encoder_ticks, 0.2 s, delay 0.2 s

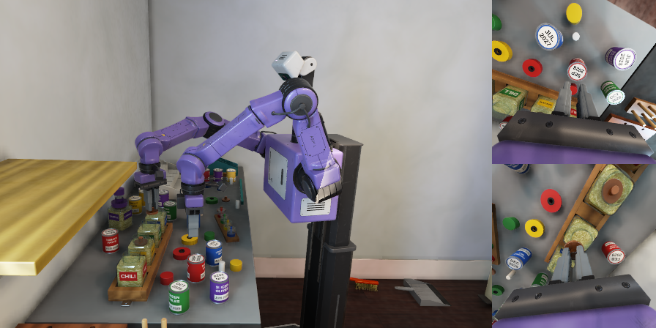R joints 113 1 64 58 93 100 -102, 577 11 164, -1 0 -100, 87 50 -1, 13. L joints 160 13 12 114 -5 -58 36, 457 214 157, 1 -1 -100, 0 100 -1, 16. Torso joints 724. Base. Camera 548 1180 627, -24 -94 -26, -97 24 4
3334,2062,2773,2710,3106,3182,893,13,3871,2190,2185,3343,1997,1383,2461,16,724,0,0,2048

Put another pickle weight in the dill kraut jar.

3315,2011,2770,2628,3105,3197,865,9,3890,2197,2175,3368,1992,1387,2457,16,724,0,0,2048
